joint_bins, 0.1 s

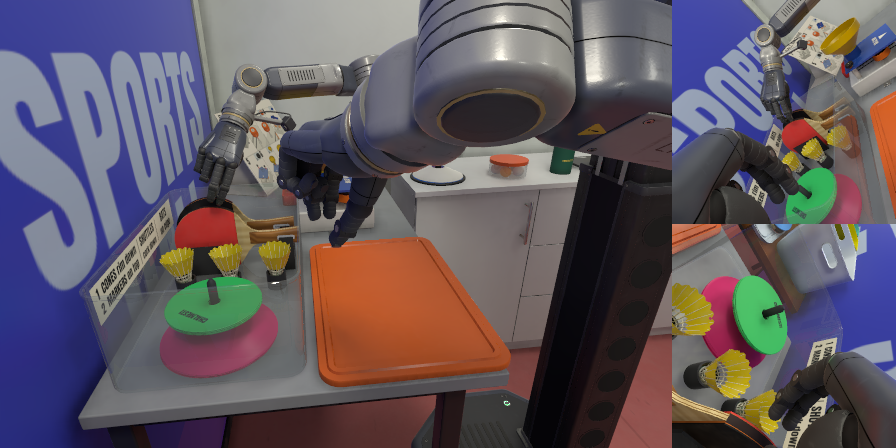R joints 26 69 -72 51 94 -57 -87, 673 -112 180, 42 0 -91, 0 100 0, 19, tips 15 30 125, 24 64 125, 6 64 125, -10 40 66, -21 39 60. L joints 78 66 -72 85 117 -77 -72, 476 294 281, 21 -31 -93, -30 88 -37, 23, tips 15 -28 125, 23 -66 126, 6 -67 125, -10 -40 66, -21 -39 60. Torso joints 690. Base. Camera 500 651 435, -7 -91 -40, -99 10 -3

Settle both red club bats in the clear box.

128 128 128 128 128 128 128 51 128 128 128 128 128 128 128 128 128 128 128 128 128 128 128 128 128 128 128 128 128 128 63 128 128 128 128 128 128 128 128 128 128 128 128 128 128 128 128 128 128 128
